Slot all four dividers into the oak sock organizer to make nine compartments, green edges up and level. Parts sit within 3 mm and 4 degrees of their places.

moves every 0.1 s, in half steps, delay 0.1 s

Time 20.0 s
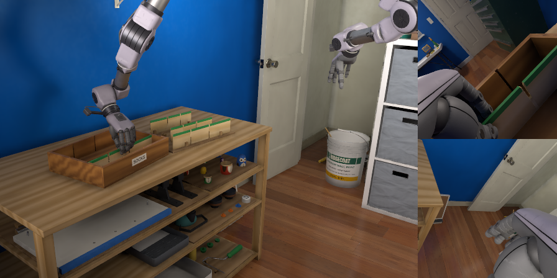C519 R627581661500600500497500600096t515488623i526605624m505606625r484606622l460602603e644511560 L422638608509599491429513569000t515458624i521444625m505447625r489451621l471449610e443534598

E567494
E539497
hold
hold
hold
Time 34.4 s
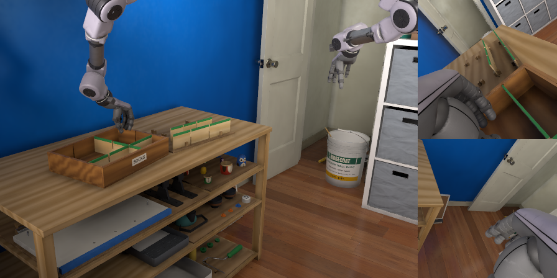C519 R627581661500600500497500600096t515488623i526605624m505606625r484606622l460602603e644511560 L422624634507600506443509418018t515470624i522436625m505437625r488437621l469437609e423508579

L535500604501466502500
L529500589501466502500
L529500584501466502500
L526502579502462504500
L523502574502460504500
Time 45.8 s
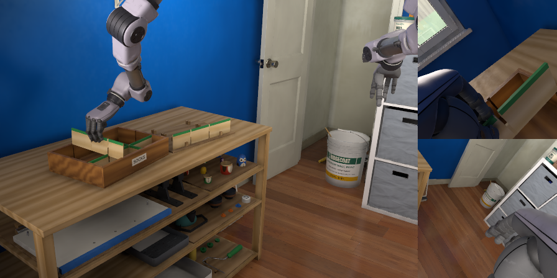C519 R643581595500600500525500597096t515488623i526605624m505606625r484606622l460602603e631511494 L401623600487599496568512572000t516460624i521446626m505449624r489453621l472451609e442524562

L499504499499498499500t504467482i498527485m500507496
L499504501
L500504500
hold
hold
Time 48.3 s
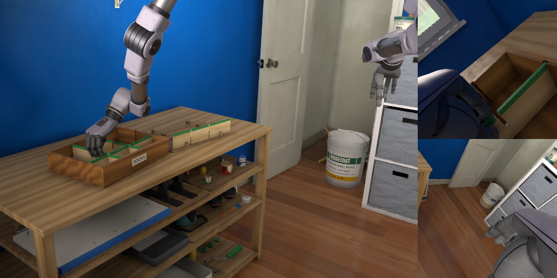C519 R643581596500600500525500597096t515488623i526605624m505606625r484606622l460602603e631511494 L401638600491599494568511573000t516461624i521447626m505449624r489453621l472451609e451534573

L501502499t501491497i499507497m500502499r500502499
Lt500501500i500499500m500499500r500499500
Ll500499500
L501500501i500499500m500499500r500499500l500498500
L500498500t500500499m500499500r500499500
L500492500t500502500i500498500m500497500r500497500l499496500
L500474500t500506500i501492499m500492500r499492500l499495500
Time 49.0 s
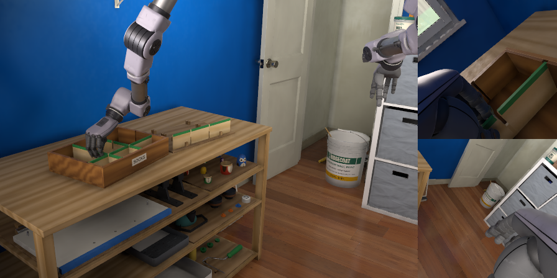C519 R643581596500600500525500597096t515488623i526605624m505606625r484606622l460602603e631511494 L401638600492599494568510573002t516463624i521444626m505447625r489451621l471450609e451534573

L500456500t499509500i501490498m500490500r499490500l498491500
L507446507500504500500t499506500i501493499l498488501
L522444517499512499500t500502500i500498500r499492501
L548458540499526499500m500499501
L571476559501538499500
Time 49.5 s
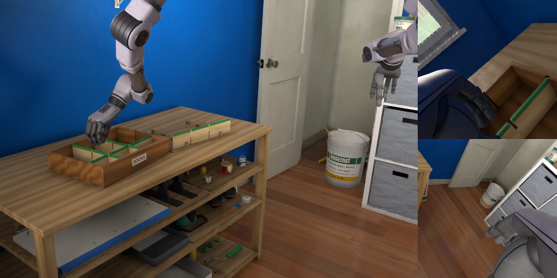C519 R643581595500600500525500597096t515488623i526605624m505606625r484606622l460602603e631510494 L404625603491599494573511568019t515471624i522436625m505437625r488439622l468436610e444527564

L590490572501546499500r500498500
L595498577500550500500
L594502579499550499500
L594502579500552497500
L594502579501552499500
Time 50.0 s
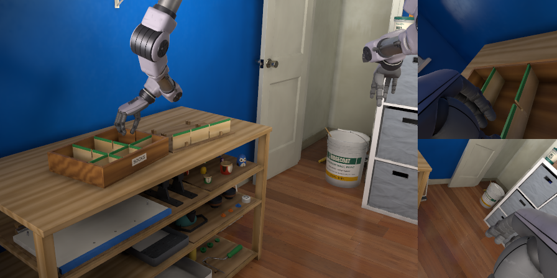C519 R643581595500600500525500597096t515488623i526605624m505606625r484606622l460602603e631511494 L429623623491600497595510529018t515470624i522437625m505437625r488436622l468436610e458535561

L594502576501550499500
L595502577501550499500
L597500579501552499500
L594500576500550500500
L591502576500550500500
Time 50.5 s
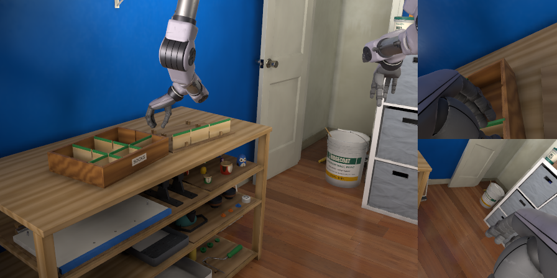C519 R643581595500600500525500597096t515488623i526605624m505606625r484606622l460602603e631511494 L455623645491600502598509481018t515470624i522437625m505437625r488436622l468436610e478543564

L592502577500550497500
L592502577500552497500
L594502579500552497500
L591502576499550499500
L584504569500546500500
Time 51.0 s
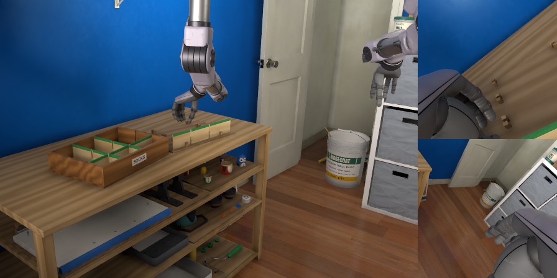C519 R643581595500600500525500597096t515488623i526605624m505606625r484606622l460602603e631511494 L480623666493600504578508437018t515470624i522437625m505437625r488436622l468436610e493546573

L576506563501542499500
L559514549500532497500
L536518532500520497500
L518512513501510499500
L506504503
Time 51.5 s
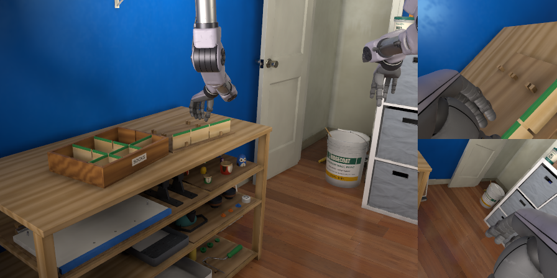C519 R643581596500600500525500597096t515488623i526605624m505606625r484606622l460602603e631511494 L497626680495600506555508417018t515470624i522437625m505437625r488436622l468436610e501547582

hold
hold
hold
hold
L499518501
L499536501
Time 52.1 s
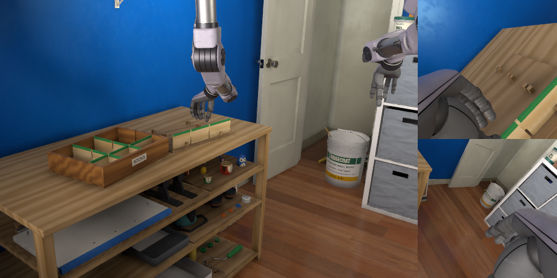C519 R643581595500600500525500597096t515488623i526605624m505606625r484606622l460602603e631511494 L497626680495600506555508417018t515470624i522437625m505437625r488436622l468436610e501547583

L499542501
L501540501499500499500m500502500r500502500l501503500
L500534500t500496501i500504501m500505500r500505500l501506500
L500524500500500500500m500505500r500505500l501506500
L499512499t500496500i500505500m500506500r500506500l501507500
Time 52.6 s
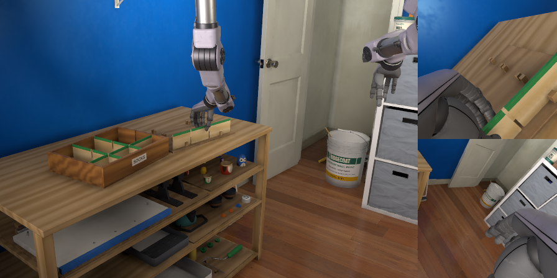C519 R643581596500600500525500597096t515488623i526605624m505606625r484606622l460602603e631511494 L497637680495600506555507417014t515469624i522438626m505440626r488439622l469439610e500547589

Lt500494500i499507500m500506500r501506500l501507500
Lt500494500i499507500m500506500r501506500
L500500500i499507500m500505500r501506500l501504499
Lt500496500
Lt501485494i499510496m500504498r501506500l501504500
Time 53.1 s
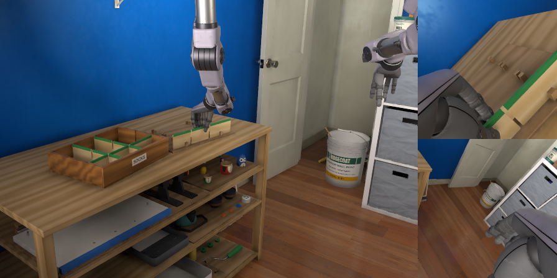C519 R643581596500600500525500597096t515488623i526605624m505606625r484606622l460602603e631511494 L497638680495600506555507417001t515463625i521445627m505448626r489448622l471448609e500547590

Lt503470485i499517491m500507495
L500498500t505461477i498523488m500510494
L501494501m500510494r501507497
L500490500t505464480i498525488m500512494r501508496
L500480500t505465480
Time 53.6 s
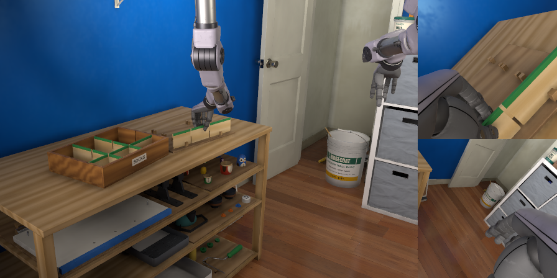C519 R643581596500600500525500597096t515488623i526605624m505606625r484606622l460602603e631511494 L497637680495600506555507417000t515459623i521445626m505448625r489451623l472451610e500547590

L500468500
L501452499
L500438500
L500430500
L500432500
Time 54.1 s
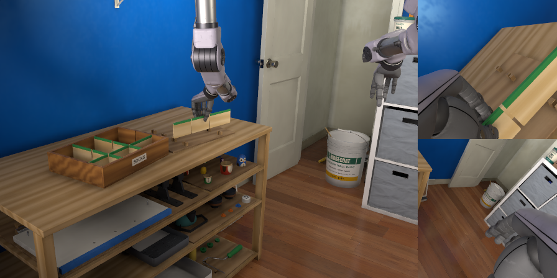C519 R643581595500600500525500597096t515488623i526605624m505606625r484606622l460602603e631511494 L497625680496600506555507417000t515459624i521445626m505449625r489452622l472451610e500547583

L500458500
hold
L500498500
hold
L500500500
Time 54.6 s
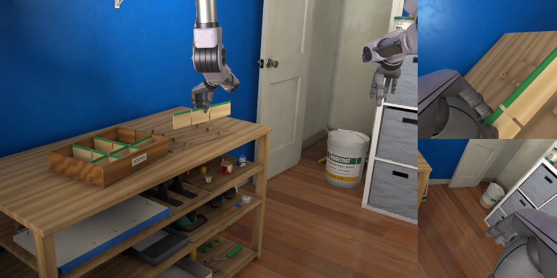C519 R643581595500600500525500597096t515488623i526605624m505606625r484606622l460602603e631511494 L497617680495600506555507417000t515459624i521445626m505449625r489452622l472451610e501547580

hold
hold
L483500488500498500500
L461498474
L434498455501496501500
L417498444503494500500
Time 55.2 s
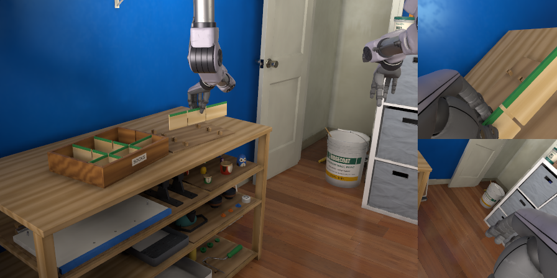C519 R643581596500600500525500597096t515488623i526605624m505606625r484606622l460602603e631511494 L491617676495600506556508418000t515459624i521445626m505449625r489452622l472451610e498547577

L405498437503492500500
L403498435503492500500
L402498434501492501500
L402496434501494501500
L402496434501494499500
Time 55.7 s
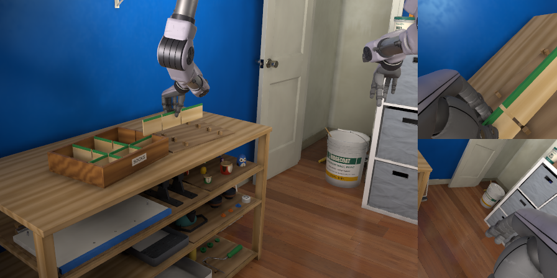C519 R643581595500600500525500597096t515488623i526605624m505606625r484606622l460602603e631510494 L465616659495600508562509422000t515459624i521445626m505449625r489452622l472451610e477542562

L403498435500492500500
L403498435501492501500
L403498435501492501500
L402498434501494501500
L402498434501494501500t505465480i498526487m500511494r501508496
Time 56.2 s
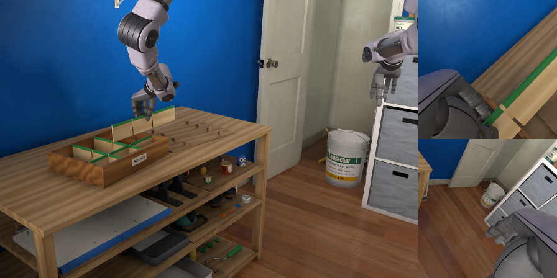C519 R643581595500600500525500597096t515488623i526605624m505606625r484606622l460602603e631510494 L438616641494599509567510426000t515459624i521445626m505449625r489452622l472451610e452527551

L407498437503492500500
L412498438503492500500
L417502444501494501500
L424506448500494500500
L445514464
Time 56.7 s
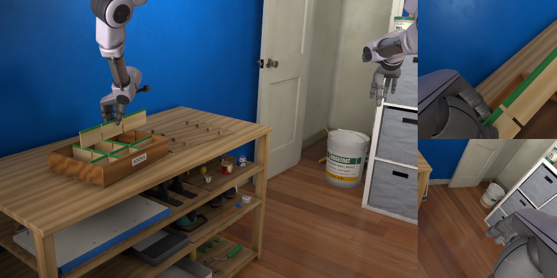C519 R643581595500600500525500597096t515488623i526605624m505606625r484606622l460602603e631510494 L413616624493599510571512430000t515459624i521446626m505449625r489452622l472451610e434510550

L465518476500496500500
L485512487
L496504496
hold
hold
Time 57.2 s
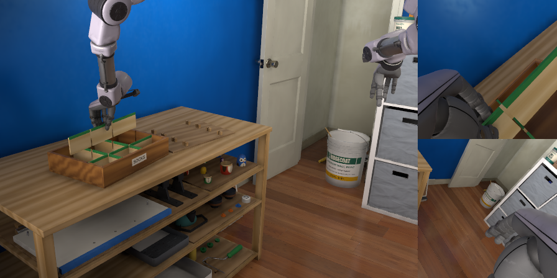C519 R643581595500600500525500597096t515488623i526605624m505606625r484606622l460602603e631511494 L406618619493599510572512432000t515459624i521446626m505449625r489452622l472451610e432508551

L499504501503502500500
L496508501503504500500
L497510500501502499500
L500510500
L503508497500498500500
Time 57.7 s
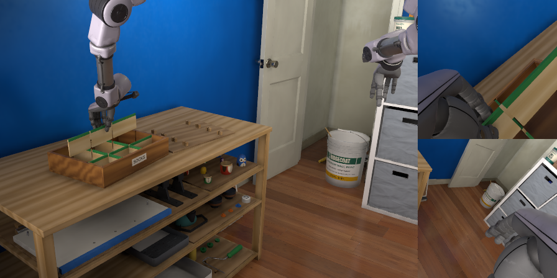C519 R643581596500600500525500597096t515488623i526605624m505606625r484606622l460602603e631511494 L406620619494599512571513431000t515459624i521446626m505449625r489452622l472451610e433509552

L504504499500498500500
L501502501
L497502503500502500500
L497506503500500500500
L499508501
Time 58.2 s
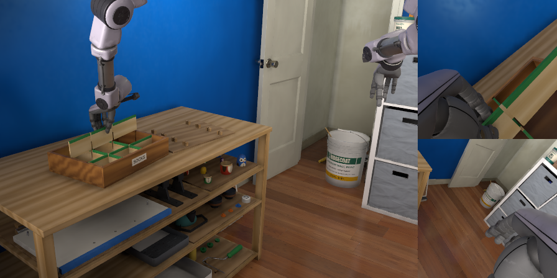C519 R643581595500600500525500597096t515488623i526605624m505606625r484606622l460602603e631511494 L406622619493599512572513431000t515460624i521446626m505449625r489452622l472451610e434511552

L500508500
L497508497499500501500
L501506496
L504504496500502500500
L501502499
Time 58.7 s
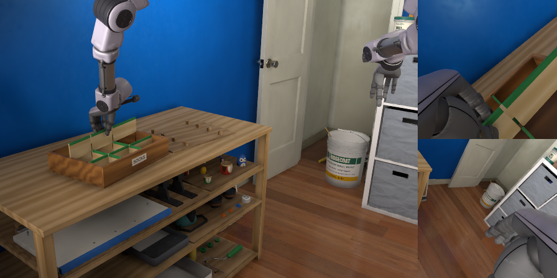C519 R643581596500600500525500597096t515488623i526605624m505606625r484606622l460602603e631511494 L406624619493599511572513432000t515460624i521446626m505449625r489452622l472451610e435513553

L497502503500498500500
L499504501497498500500
L501506501
hold
hold
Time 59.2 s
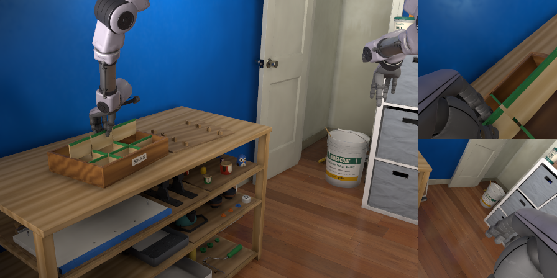C519 R643581595500600500525500597096t515488623i526605624m505606625r484606622l460602603e631511494 L406625619493599510572512432000t515460624i521446626m505449625r489452622l472451610e436514553

Lt505465481m500510495r501508495
hold
L500500500
L500508500497500500500
L500520503
L501528504497500500500
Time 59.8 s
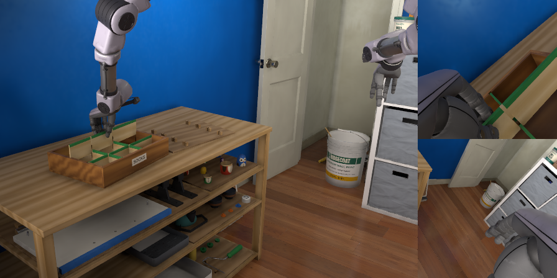C519 R643581595500600500525500597096t515488623i526605624m505606625r484606622l460602603e631511494 L406626619493599509572511431000t516460624i521446626m505449625r489453622l472451610e436515554

L500530500
L501532499
L500532500
L500530500
L499526499
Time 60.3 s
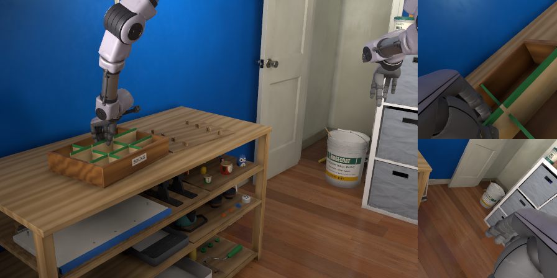C519 R643581596500600500525500597096t515488623i526605624m505606625r484606622l460602603e631511494 L406635620493599508572511431000t516460624i521446626m505449625r489453621l472451610e441522558

L499518499
L500514500
hold
hold
hold
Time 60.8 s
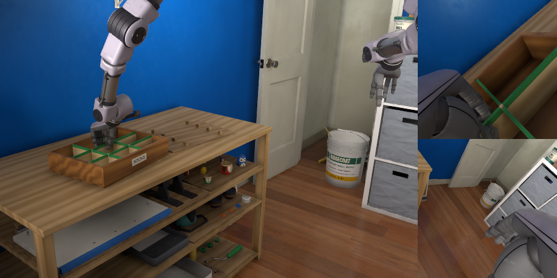C519 R643581596500600500525500597096t515488623i526605624m505606625r484606622l460602603e631511494 L406638620493599508572511431000t516460624i521446626m505449625r489453621l472451610e442524562

Lt503473487i498520491m500507496r500505497
L503502500t501490497i499507498m500503499r500502499
Lt500501500i500499500m500499500r500499500
Ll500499500
L500500500m500499500r500499500l500498500
L500494500m500501500r500501500l500499500
L500478500t500500499i500500499m500499499r500499500l500498500
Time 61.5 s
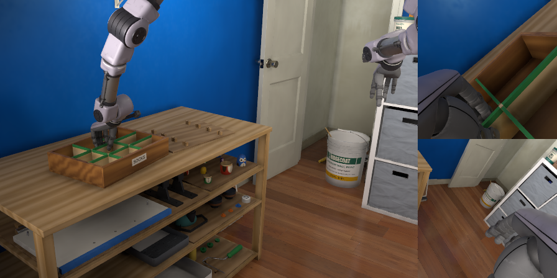C519 R643581596500600500525500597096t515488623i526605624m505606625r484606622l460602603e631511494 L406638620493599508572511431002t516462624i521444627m505447626r489451622l471451610e442525562

L500462500t500504499i500496499m500495499r500495500l499495500
L499450499t499509500i501491499m500490499r499488499l498489500
L500440500t499513500i501488499m500487500r499485500l497487500
L500434500t499512501i501489500m500487501r499484500l497486500
L500430500t500511500i501490500m500488500l497485500
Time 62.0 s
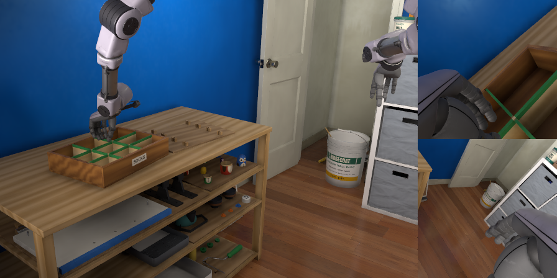C519 R643581595500600500525500597096t515488623i526605624m505606625r484606622l460602603e631510494 L406627620493599508572510431017t515470624i522436625m505439625r488441621l469441610e437517555

L500440500t500511500i501491500m500489500r499489500l497488500
L501456501t500510500i501491500m500490500r499488500l498488500
L501478501t500506500
hold
hold
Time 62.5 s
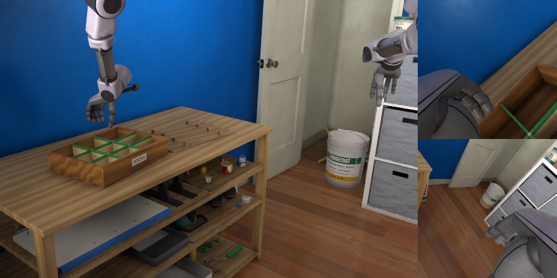C519 R643581596500600500525500597096t515488623i526605624m505606625r484606622l460602603e631510494 L406614620493599508572510431048t515485624i523422625m505422625r486422622l465421610e429504551

L500500500
hold
hold
hold
hold
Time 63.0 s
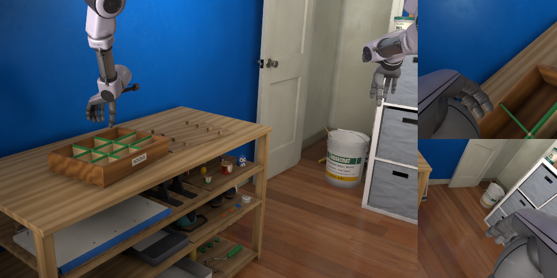C519 R643581595500600500525500597096t515488623i526605624m505606625r484606622l460602603e631511494 L406614620493599508572511431050t515486624i523421625m505421625r486421621l465420610e429504551

hold
hold
hold
hold
hold
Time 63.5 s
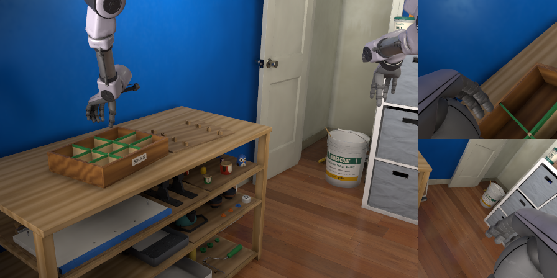C519 R643581596500600500525500597096t515488623i526605624m505606625r484606622l460602603e631511494 L406614620493599508572511431050t515486624i523421625m505421625r486421621l465420610e429504551

done
